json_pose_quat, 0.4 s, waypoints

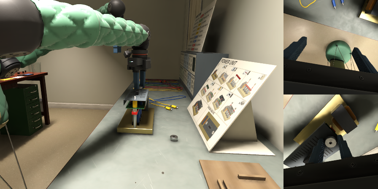R 801 80 947, 0 -1 -100, 53 85 -1, 32. L 671 310 1091, 0 1 -100, 0 -100 -1, 110. Camera 841 -711 1107, -4 97 -24, 100 4 1
{"right": {"position": [0.801, 0.080, 0.947], "rotation": [0.001, 0.273, 0.962, -0.003], "gripper": 0.032}, "left": {"position": [0.671, 0.310, 1.091], "rotation": [0.004, -1.000, 0.000, 0.001], "gripper": 0.110}}

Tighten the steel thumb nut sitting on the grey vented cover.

{"right": {"position": [0.802, 0.080, 0.947], "rotation": [-0.001, -0.174, 0.985, -0.002]}, "left": {"position": [0.672, 0.309, 1.091], "rotation": [0.005, -1.000, 0.000, 0.001]}}
